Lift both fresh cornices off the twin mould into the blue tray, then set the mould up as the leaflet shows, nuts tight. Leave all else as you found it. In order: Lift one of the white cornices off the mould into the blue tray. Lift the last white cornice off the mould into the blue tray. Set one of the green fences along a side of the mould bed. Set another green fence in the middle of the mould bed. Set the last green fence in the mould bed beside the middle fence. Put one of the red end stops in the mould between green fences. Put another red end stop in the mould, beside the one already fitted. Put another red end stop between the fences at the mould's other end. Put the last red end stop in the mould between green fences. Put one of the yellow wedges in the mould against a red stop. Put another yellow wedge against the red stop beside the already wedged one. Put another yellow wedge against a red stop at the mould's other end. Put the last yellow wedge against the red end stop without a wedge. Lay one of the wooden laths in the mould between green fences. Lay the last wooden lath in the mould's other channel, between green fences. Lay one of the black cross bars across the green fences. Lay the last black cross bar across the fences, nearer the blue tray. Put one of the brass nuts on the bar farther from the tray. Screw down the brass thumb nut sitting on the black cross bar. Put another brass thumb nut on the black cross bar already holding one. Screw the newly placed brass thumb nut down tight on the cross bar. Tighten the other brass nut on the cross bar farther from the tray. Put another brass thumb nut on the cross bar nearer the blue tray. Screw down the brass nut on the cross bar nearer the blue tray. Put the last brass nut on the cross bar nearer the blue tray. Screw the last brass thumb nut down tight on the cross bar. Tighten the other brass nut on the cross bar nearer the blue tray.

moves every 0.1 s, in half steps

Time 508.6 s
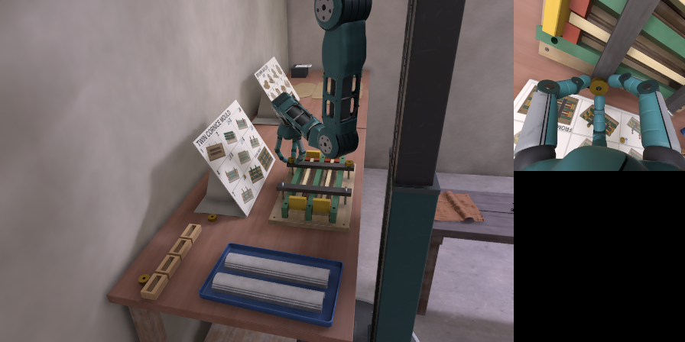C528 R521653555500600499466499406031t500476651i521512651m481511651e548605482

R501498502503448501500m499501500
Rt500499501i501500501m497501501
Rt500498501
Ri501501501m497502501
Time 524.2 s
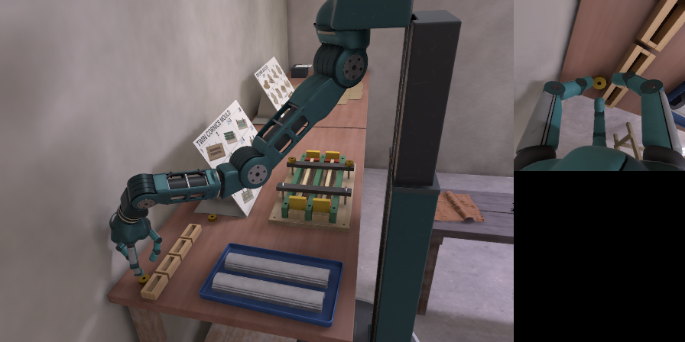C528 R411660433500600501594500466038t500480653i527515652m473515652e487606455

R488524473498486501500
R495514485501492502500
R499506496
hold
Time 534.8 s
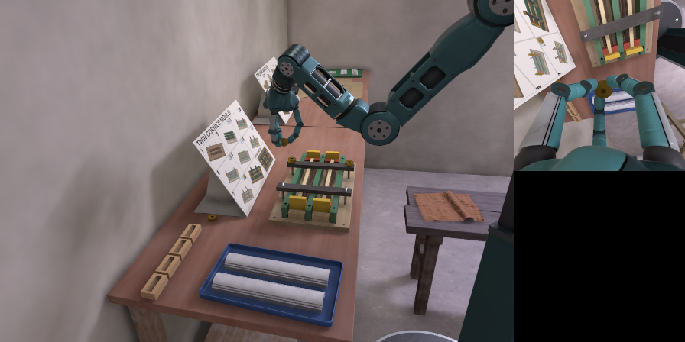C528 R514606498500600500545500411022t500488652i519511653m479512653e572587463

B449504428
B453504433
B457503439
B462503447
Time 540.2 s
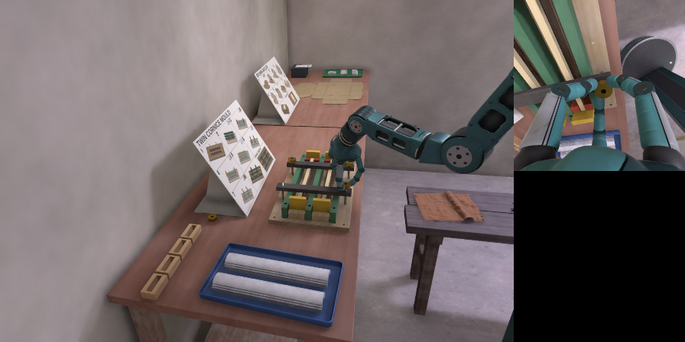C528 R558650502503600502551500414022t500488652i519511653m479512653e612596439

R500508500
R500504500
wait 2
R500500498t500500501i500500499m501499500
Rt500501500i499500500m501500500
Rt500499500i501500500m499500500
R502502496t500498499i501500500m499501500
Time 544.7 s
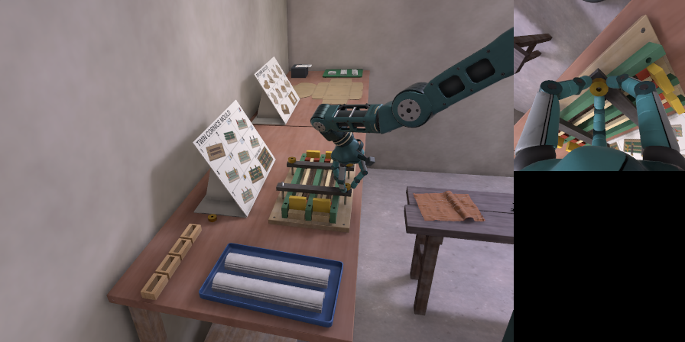C528 R559652500500600500400500493027t500478651i519511651m481511651e588574458

R500500500500410502500t500497500i502501500m498501500
R500500500500392500500t500498500i502501500m498501500
R500500498500388500500i501501500
R502500498500388500500t500499500i502501500m498501500
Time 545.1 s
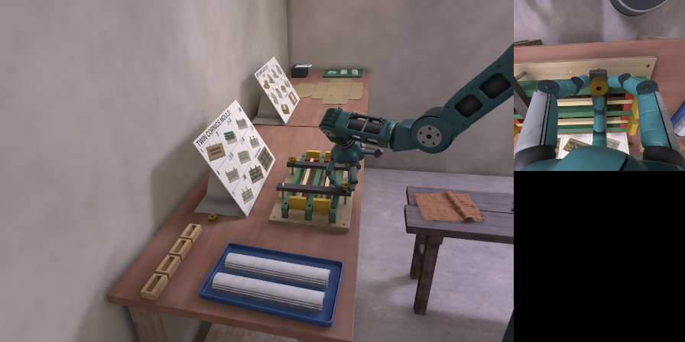C528 R559652500500600499425499434031t500475651i520512651m480512651e596586447

R502500498500388500500t500499501i502501501m498501501
R502500500502390500500t500498501i502501501m498501501
R502500500502388500500i502501501m498501501
R502500500500388500500
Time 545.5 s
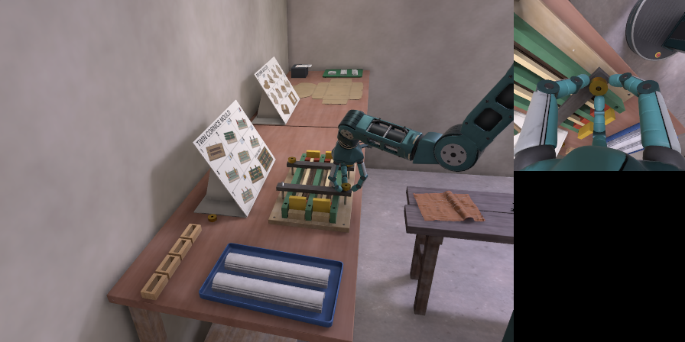C528 R559652500500600499505499400036t500473652i523513652m478513652e608595439

R500500502500396500500
R500500502502434502500
R502500502502474502500
hold
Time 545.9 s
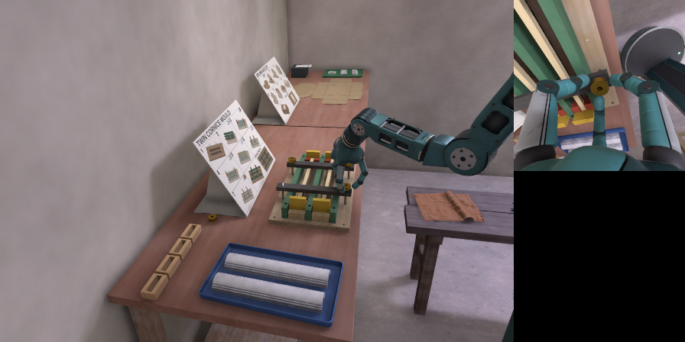C528 R559652501500600500544500410037t500473652i523513652m477513652e613597438

hold
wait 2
R502502498
hold
hold
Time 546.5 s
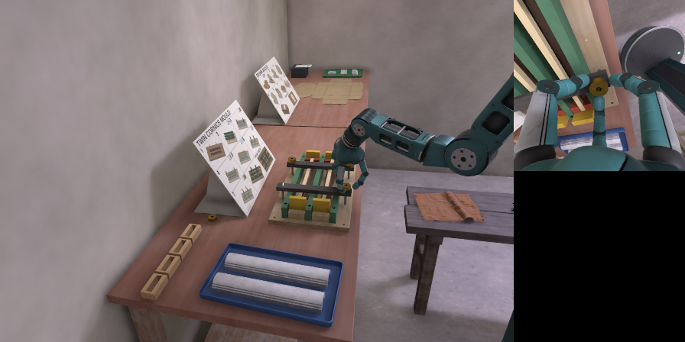C528 R559652500500600500543500410037t500473652i523513652m477513652e614597437

hold
Rt500505500i496497500m504498500
R500500500500502498500t500510500i491495500m509495500
R500500500500504498500t500507498i491495497m508495497
R500500500500508500500t500516492i479488488m520488488
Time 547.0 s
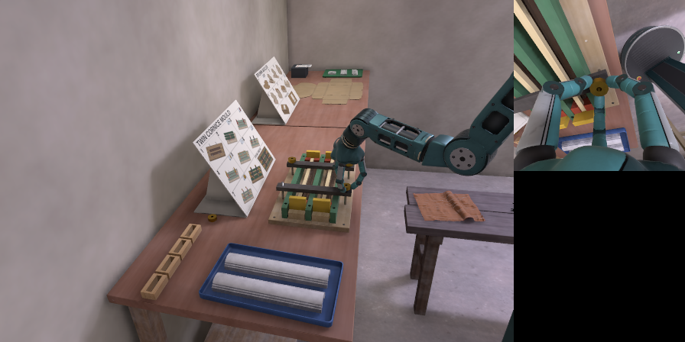C528 R559652500500600500542500409026t500479653i518510653m482511652e613597438

R502500498500516500500t500524486i471483479m529483479
R502498498500530500500i472484480
R502498498498562500500t500524486i471483479m528484480
R502498498498592500500t500526484i469482475m531482477
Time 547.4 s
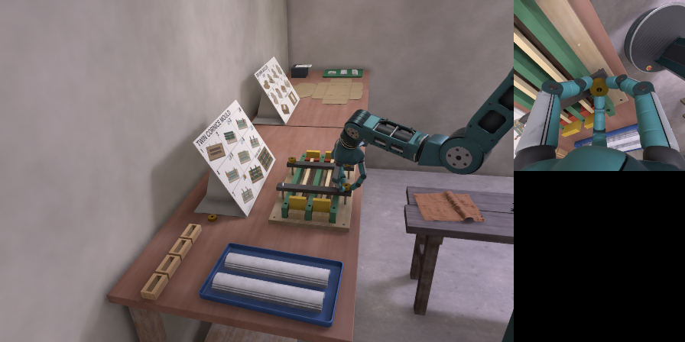C528 R559652500500600499520499402022t500480651i516510651m484509651e611596438

R502498498500610500500
R502498498502616498500
R502496498500616498500i469482476
R502496498500616498500
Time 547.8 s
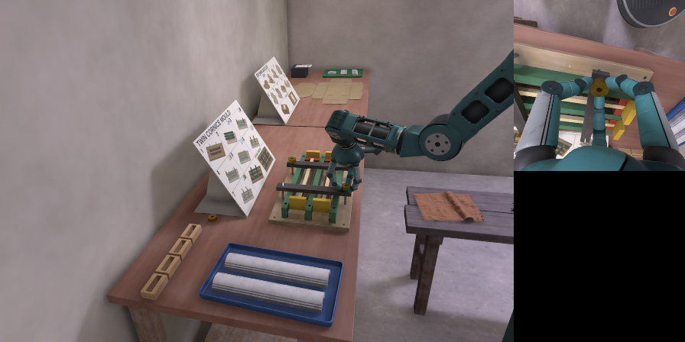C528 R559652501500600500444500417022t500480651i516509651m484509651e600590444

R502496498500614500500
R502496498500614500500
R500496498500614500500
R502496498498606498500
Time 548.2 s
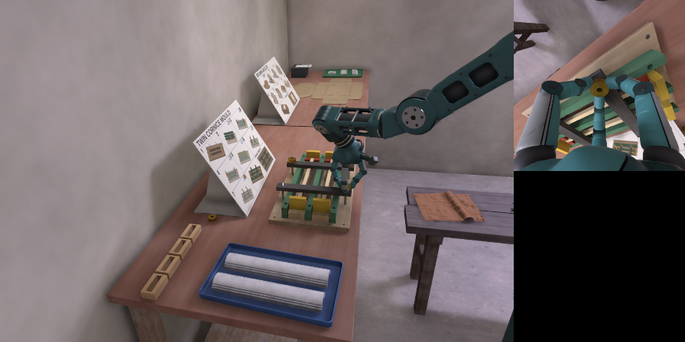C528 R559652501499600500401499484022t500481651i516510651m484509651e590578455

R502496498498568498500
hold
R502496496500504500500
hold
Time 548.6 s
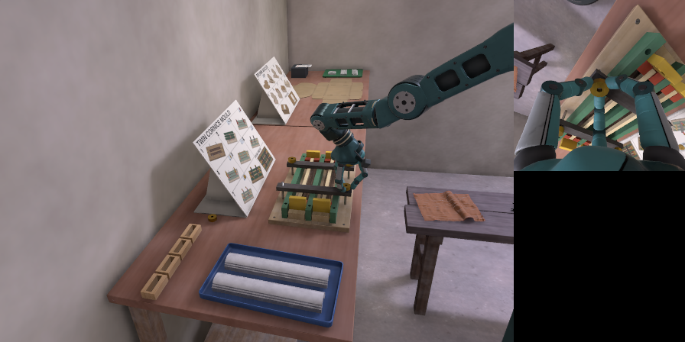C528 R559652501500600500401500515022t500481651i516510651m483510651e587570461

R502496496500500500500
Rt500519490i475485483m524486484
R502496496500498500500t500507497i491494496m509495496
R502496498500494500500t500499500i500500501m499500500
R502498498500488500500t500499500i501500500
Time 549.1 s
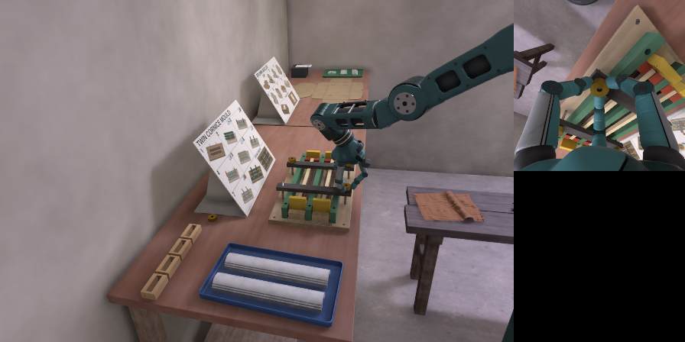C528 R559652501500600500401500514024t500479651i517510652m482510651e587571461

R500498498500476500500t500498499i501501499m499501499
R500500498500442500500t500498500i501501499
R500502498500406500500t500497500i502501499m499501499
R500502498502386500500t500498500i502501500
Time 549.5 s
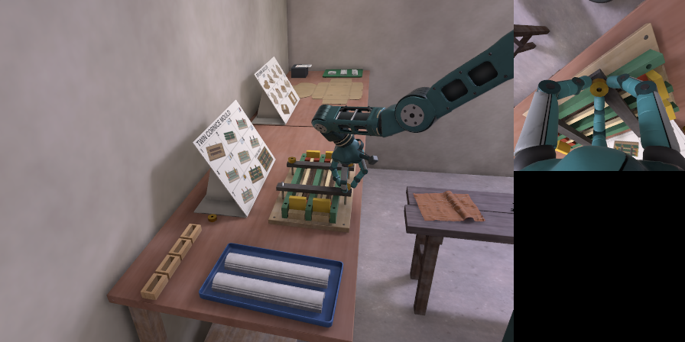C528 R559652500500600499403500475029t500477651i519511651m480511651e591578454

R500500498502382500500t500499500
R502498500500384500500i502501501m498501501
R502500500500384500500
R502500500500384500500t500498501i503501501m498501501
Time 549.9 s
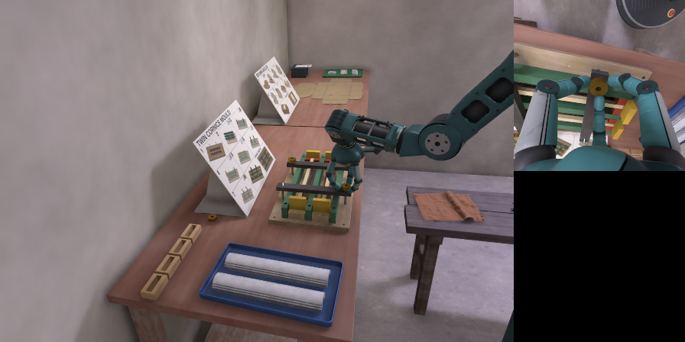C528 R559652500500600499453499412032t500476651i521512652m479512651e602591443

R502502500500384500500t500497501m498501501
R502500500500384502500t500497501i502501500
R502500500502390502500m498501501
R502498502504430502500
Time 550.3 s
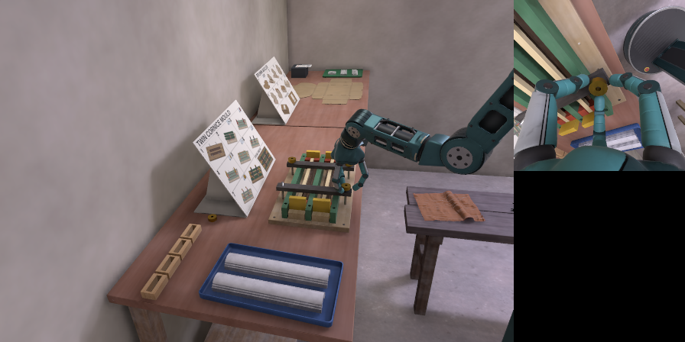C528 R559652500500600499532499405037t500473652i523513652m477513652e612597438

R502500502502472500500i501501500
Ri501501501
hold
R500500500t500502501i499499501m502499500
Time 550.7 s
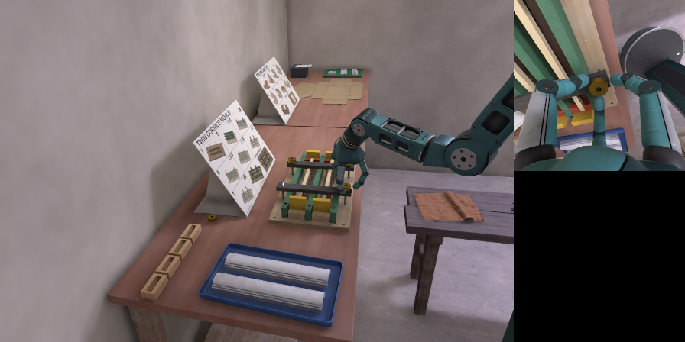C528 R559652500500600500544500410039t500473652i524514653m476514652e614597437

Rt500507501i493496500m507496500
R500500500500502500500i494497500m505497500
R500500500500504500500t500508496i488493495m511493495
R500500498500508500500t500518491i477487487m522487487
